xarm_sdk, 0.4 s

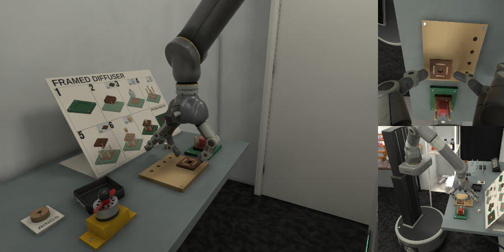R 553 -143 42, 0 0 -100, 97 23 0, 58, tips 0 -42 166, 30 125 157, 0 39 168, -30 124 157. Camera 179 242 306, 66 -68 -31, -73 -69 -2
arm.set_servo_cartesian([552.6, -142.6, 41.9, -180.0, -0.2, 103.5])
arm.set_gripper_position(323)
arm.move_thumb(0.0, -41.7, 165.5)
arm.move_index(30.3, 124.7, 156.9)
arm.move_middle(0.0, 39.5, 167.6)
arm.move_ring(-30.3, 124.4, 157.0)

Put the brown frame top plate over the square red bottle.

arm.set_servo_cartesian([552.7, -142.8, 22.8, -180.0, -0.2, 103.5])
arm.set_gripper_position(325)
arm.move_thumb(0.0, -41.8, 165.5)
arm.move_index(30.3, 124.5, 156.7)
arm.move_middle(0.0, 39.2, 167.2)
arm.move_ring(-30.3, 124.7, 157.1)
